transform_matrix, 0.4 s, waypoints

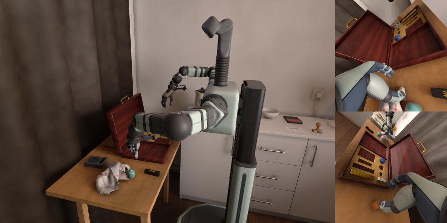R 404 -315 165, 0 0 -100, 58 82 0, 40, tips 13 13 104, 20 65 106, 5 66 105, -8 34 55. L 427 241 90, 2 0 -100, -61 80 -2, 50, tips 13 -8 105, 20 -70 106, 5 -70 105, -8 -34 55. Base. Camera 52 1067 637, 23 -91 -34, -97 -25 1
right matrix: -0.817 0.577 0.000 0.404 0.577 0.817 -0.003 -0.315 -0.002 -0.002 -1.000 0.165; gripper: 0.040; thumb: 0.013 0.013 0.104; index: 0.020 0.065 0.106; middle: 0.005 0.066 0.105; ring: -0.008 0.034 0.055
left matrix: -0.795 -0.606 0.025 0.427 -0.606 0.795 -0.004 0.241 -0.017 -0.018 -1.000 0.090; gripper: 0.050; thumb: 0.013 -0.008 0.105; index: 0.020 -0.070 0.106; middle: 0.005 -0.070 0.105; ring: -0.008 -0.034 0.055
base: 0.000 0.000 0.000

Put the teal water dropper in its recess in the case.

right matrix: -0.825 0.565 0.002 0.405 0.565 0.825 0.002 -0.315 0.000 0.002 -1.000 0.165
left matrix: -0.744 -0.668 -0.002 0.421 -0.668 0.744 -0.006 0.295 0.005 -0.004 -1.000 0.078; index: 0.020 -0.071 0.106; middle: 0.005 -0.070 0.106; ring: -0.008 -0.034 0.054
